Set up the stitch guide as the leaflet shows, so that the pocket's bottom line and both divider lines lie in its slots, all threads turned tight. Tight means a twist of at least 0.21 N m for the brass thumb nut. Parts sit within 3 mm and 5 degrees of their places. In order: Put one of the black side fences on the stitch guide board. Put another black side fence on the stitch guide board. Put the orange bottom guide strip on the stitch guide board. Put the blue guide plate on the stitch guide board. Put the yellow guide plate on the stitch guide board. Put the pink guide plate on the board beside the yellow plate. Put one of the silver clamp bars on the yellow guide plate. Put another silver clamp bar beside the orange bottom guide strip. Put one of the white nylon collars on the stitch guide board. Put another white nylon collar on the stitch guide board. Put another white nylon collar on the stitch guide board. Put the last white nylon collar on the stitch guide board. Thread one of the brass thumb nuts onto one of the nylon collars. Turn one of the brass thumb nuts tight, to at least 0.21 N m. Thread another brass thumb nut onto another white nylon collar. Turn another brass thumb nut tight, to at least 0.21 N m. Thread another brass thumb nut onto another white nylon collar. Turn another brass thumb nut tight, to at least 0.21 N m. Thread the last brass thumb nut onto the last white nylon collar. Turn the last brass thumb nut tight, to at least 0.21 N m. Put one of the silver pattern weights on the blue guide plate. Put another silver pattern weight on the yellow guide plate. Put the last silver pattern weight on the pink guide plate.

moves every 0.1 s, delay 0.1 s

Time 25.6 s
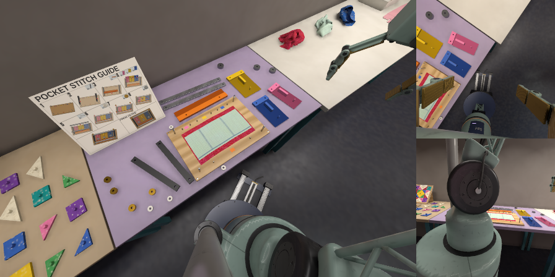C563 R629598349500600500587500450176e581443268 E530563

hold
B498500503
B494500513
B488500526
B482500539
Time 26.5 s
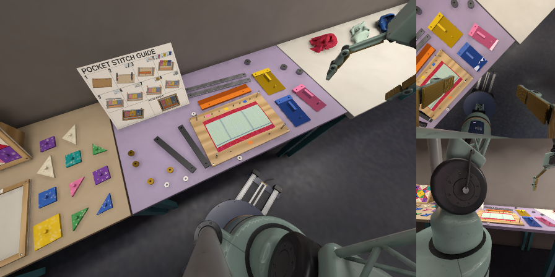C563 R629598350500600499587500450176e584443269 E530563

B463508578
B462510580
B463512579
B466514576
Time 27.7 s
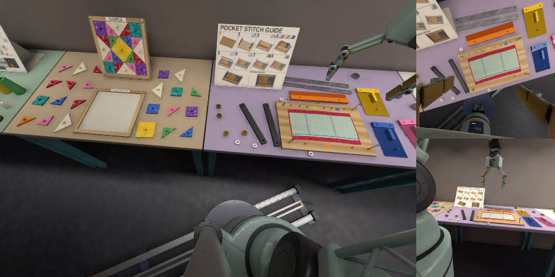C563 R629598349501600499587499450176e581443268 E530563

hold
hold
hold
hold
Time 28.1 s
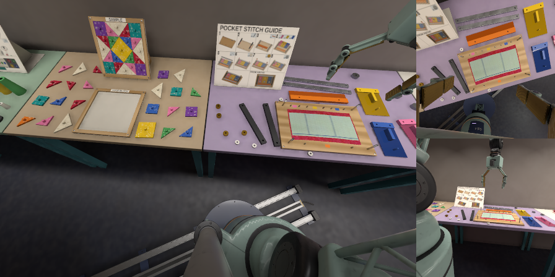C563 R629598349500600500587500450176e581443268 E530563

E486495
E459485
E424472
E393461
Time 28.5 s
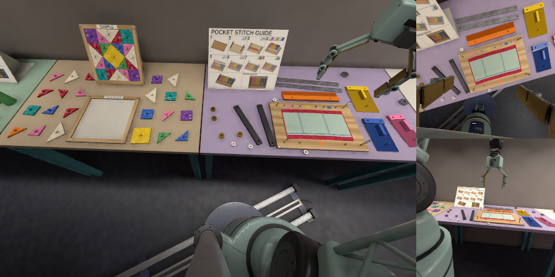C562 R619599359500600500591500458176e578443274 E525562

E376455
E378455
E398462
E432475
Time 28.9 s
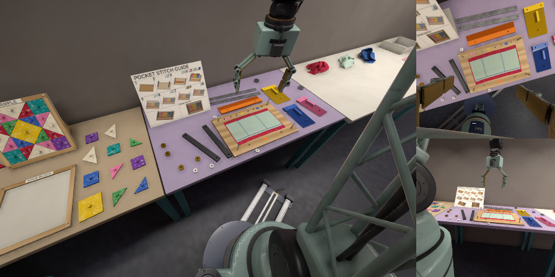C551 R546602398500600500600500505176e550446303 E497551

hold
hold
hold
hold
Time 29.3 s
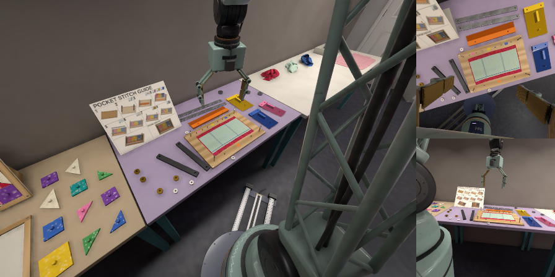C548 R517603402500600500597500523176e537447310 E487548

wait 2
R492503494500497500500
R483506487500493500460
R471512479500489500460
R463517473500487500460
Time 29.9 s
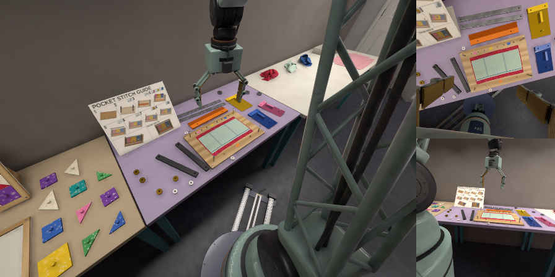C548 R513604400500600500596500528176e536447309 E487548

R458523470500486500500
R459526469500485501460
R462530471499485502460
R463533472499485502460
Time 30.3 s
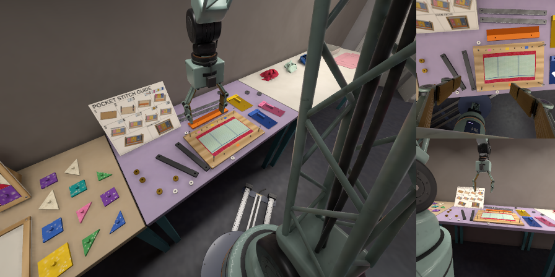C548 R497613388502600501589498546139e528447307 E487548

R464536474499485502460
R466538474499485502460
R466538475499485502460
R466539475499485502463
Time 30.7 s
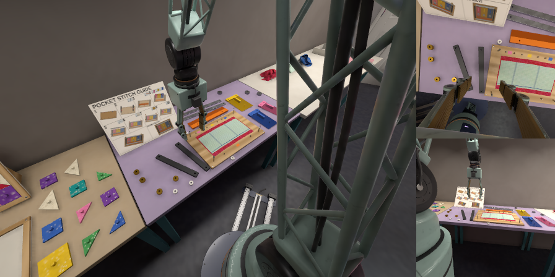C548 R482627377502600501576498565081e517451312 E487548

R466539475499485502500
R467539476499485502500
R470536477499485502500
R474533480499486502500
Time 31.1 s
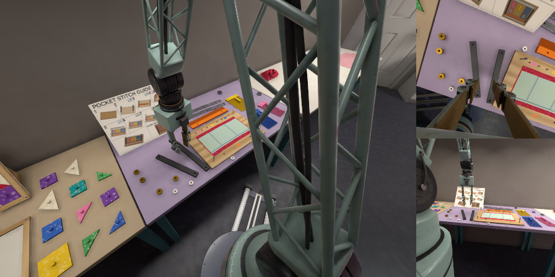C548 R468644366502600501560498580044e502457318 E487548

R481525487499488502500
R488518493499491502500
R496509496
hold
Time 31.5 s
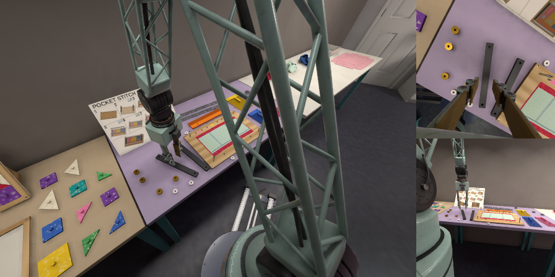C548 R459655360502600501545499589044e491463322 E487548

R501500500
hold
hold
hold
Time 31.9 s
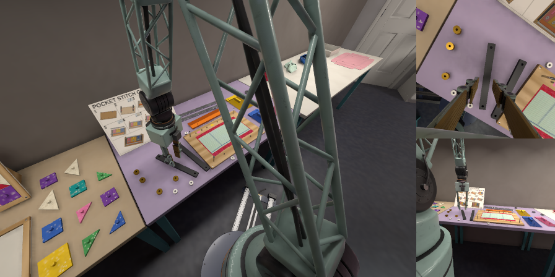C548 R459656360500600500545500589044e491464322 E487548

R500500501
hold
hold
hold
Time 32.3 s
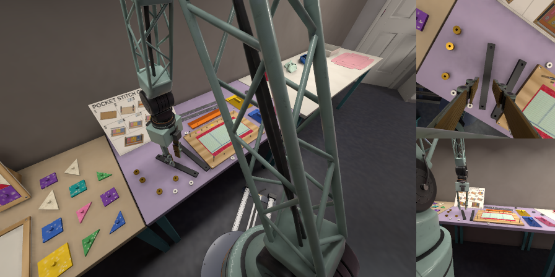C548 R459656360500600500545500589044e491464322 E487548

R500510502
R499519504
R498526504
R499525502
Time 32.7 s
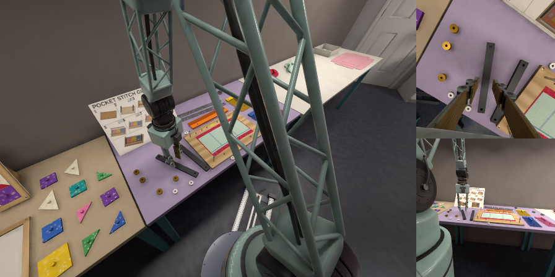C548 R459661361500600500545500589044e489466325 E487548

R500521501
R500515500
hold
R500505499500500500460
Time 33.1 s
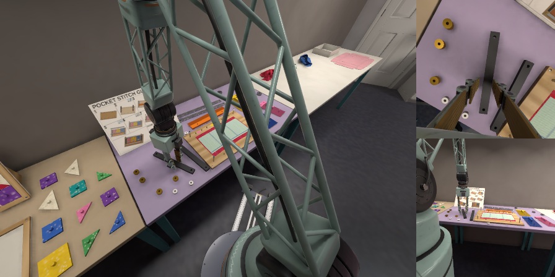C548 R458668362500600501545499589044e484472331 E487548

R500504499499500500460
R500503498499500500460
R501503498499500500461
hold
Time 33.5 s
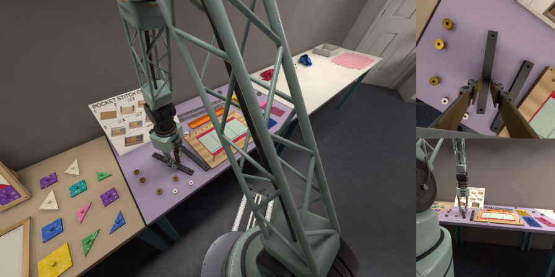C548 R458667362500600501545499589026e484472331 E487548

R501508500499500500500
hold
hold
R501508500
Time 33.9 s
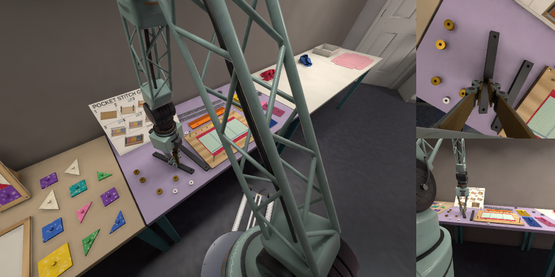C548 R458667361500600501545499589014e484471331 E487548

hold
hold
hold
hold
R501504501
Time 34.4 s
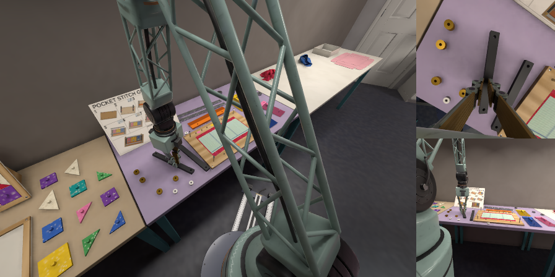C548 R458667361500600501545499589013e484471331 E487548

R501499501499500500530
R501486500
R501471500
R501459499
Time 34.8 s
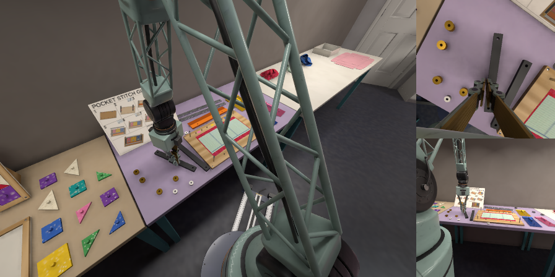C548 R459663361500600500546500589011e486470329 E487548

R499463501
R499477500
hold
hold
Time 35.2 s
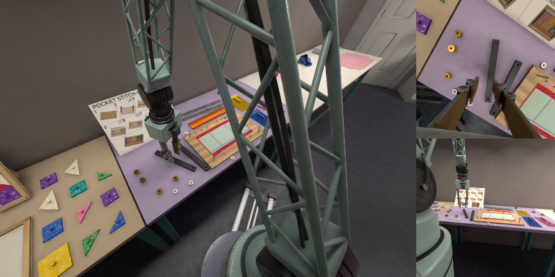C548 R459650361500600500545500589044e494461320 E487548

hold
R497506507
R495514514
R493524518500499500500
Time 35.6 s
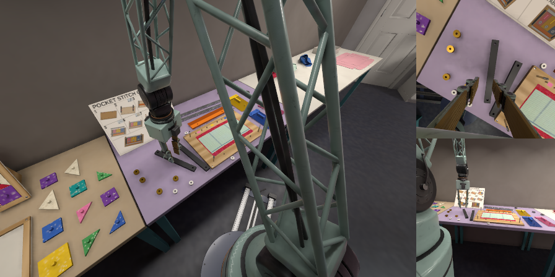C548 R458652363500600500545500589044e493462321 E487548

R493528517
R494529512
R498527506
R499520502
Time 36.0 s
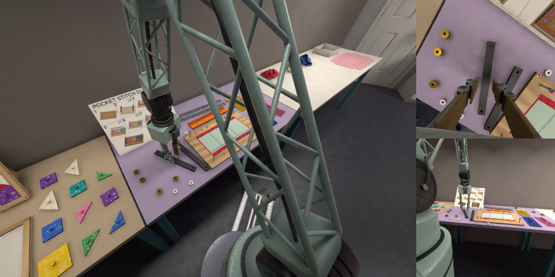C548 R455664369501600499545500590044e487470331 E487548

R500514500
R500507499
hold
hold
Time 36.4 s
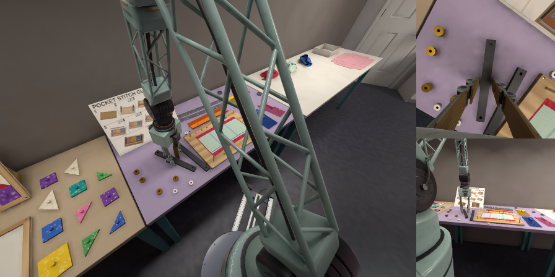C548 R455669369500600500545500589044e483475335 E487548

R501499500500499500460
R500500500500499500460
R500500500500500500460
R500500500500501500468
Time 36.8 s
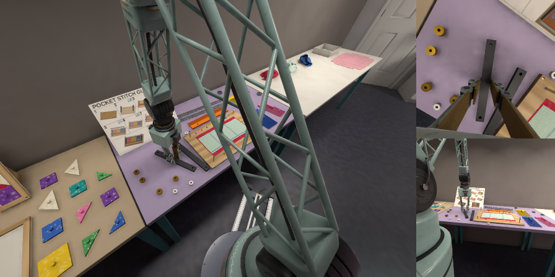C548 R455669369500600500544500590028e483475335 E487548

hold
R500500500500500500500
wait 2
R500490500
R501478501500501500500
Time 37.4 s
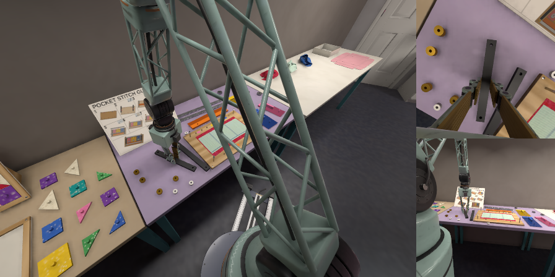C548 R455669369500600500544500590027e483475335 E487548

R508462504500505500500
R516456509500509500500
R530460516499512500500
R540474523499513500500
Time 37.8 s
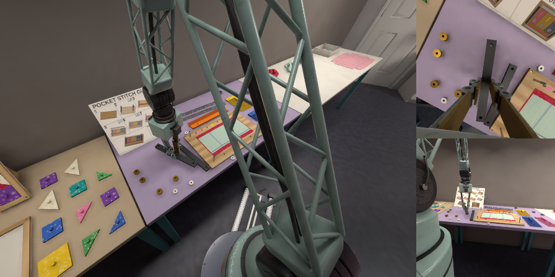C548 R459655371500600501550500586027e492466328 E487548

R548488528500514499500
R549496528501514499500
R547501527501514498500
R542503523501514497500
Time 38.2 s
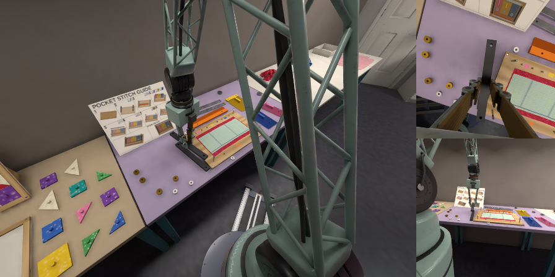C548 R477648381498600500566502575027e508461330 E487548

R531506517501512497500
R519507511501508498500
R509505505501504498500
hold
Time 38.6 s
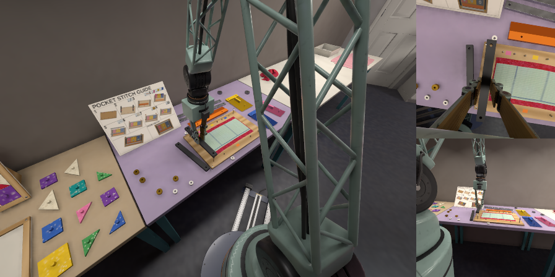C548 R490650389499600500578501563027e515463335 E487548

hold
hold
R500502501
R500505501
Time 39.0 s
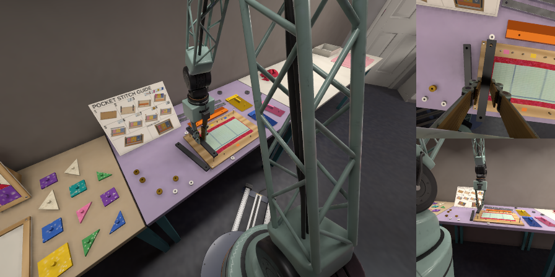C548 R491650389500600500579499562027e514463336 E487548

R500506501
R500505500
R501505499
R500505499
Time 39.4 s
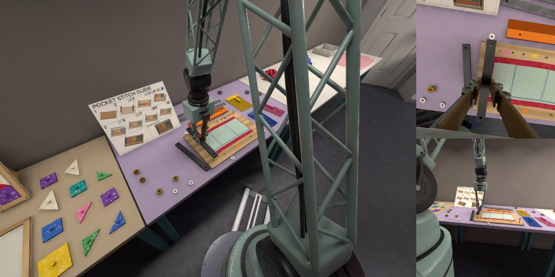C548 R491652389500600500579500562027e513464337 E487548

R500505500
R500505500
hold
hold
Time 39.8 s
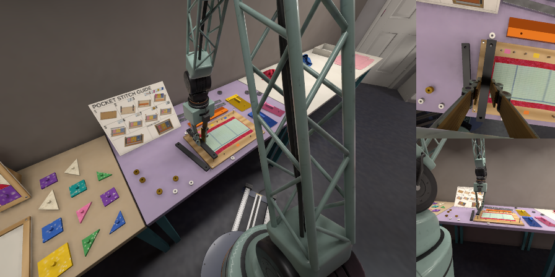C548 R491655389500600500579500562027e513465339 E487548

hold
hold
R500505500
R500510500
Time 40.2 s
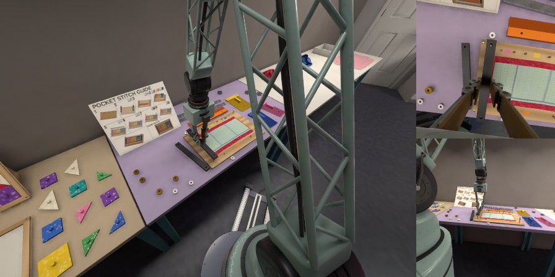C548 R491655389500600500579500562027e512466339 E487548

R500510500
R500506500
hold
hold
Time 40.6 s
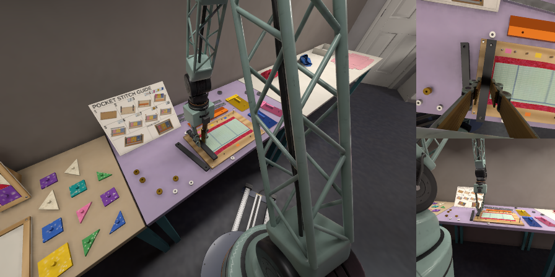C548 R491657389500600500579499562027e512467341 E487548

R501504501
R501502501
R500501501
R499501501
